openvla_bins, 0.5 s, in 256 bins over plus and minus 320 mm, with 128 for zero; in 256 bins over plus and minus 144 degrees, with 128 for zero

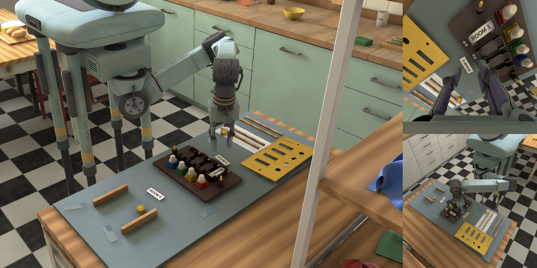R 62 25 1225, -2 80 59, -99 6 -11, 36. Base. Camera 770, 1 -85 -53

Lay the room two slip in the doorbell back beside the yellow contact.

130 130 144 125 110 115 77 128 128 128
